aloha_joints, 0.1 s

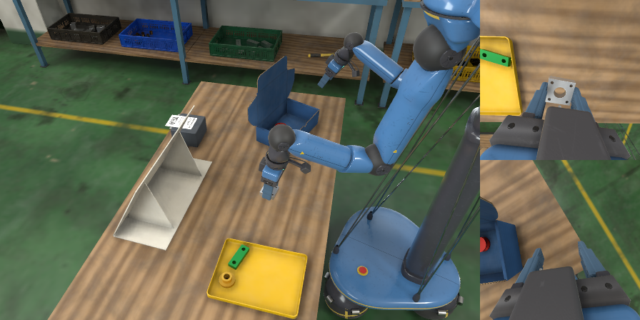R joints 5 -2 117 0 -90 0, 502 -250 122, 42 -4 -91, -8 -100 0, 69. L joints 37 6 113 4 -112 -29, 404 446 128, 13 3 -99, 11 -99 -1, 47. Torso joints 721. Base. Camera 28 1171 1027, 40 -61 -69, -85 -52 -4
[0.650, 0.104, 1.971, 0.061, -1.956, -0.511, 0.50, 0.082, -0.031, 2.044, -0.002, -1.575, 0.000, 0.74, 0.721, 0.000, 0.000, 0.000]

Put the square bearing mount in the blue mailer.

[0.510, 0.068, 2.014, 0.051, -1.949, -0.401, 0.40, 0.082, -0.032, 2.044, -0.001, -1.575, -0.001, 0.74, 0.721, 0.000, 0.000, 0.000]
